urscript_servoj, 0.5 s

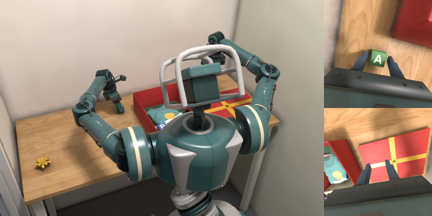R joints 103 44 -90 71 -84 101 23, 551 -303 177, 1 1 -100, 9 -100 -1, 41. L joints 85 26 -87 53 -79 78 -56, 622 165 36, 4 -30 -95, -99 -14 0, 56. Torso joints 292. Base. Camera -678 357 1033, 75 -25 -61, -30 -95 2
servoj([1.8002, 0.7593, -1.5666, 1.2464, -1.4579, 1.7649, 0.4083]) # right
rq_move(160) # right
servoj([1.4856, 0.4521, -1.5118, 0.9237, -1.3856, 1.3658, -0.9855]) # left
rq_move(126) # left
set_torso([0.292])
set_base([0.000, 0.000, 0.0000])

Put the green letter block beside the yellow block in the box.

servoj([1.4806, 0.4502, -1.5129, 0.9218, -1.3873, 1.3603, -0.9866]) # left
rq_move(143) # left
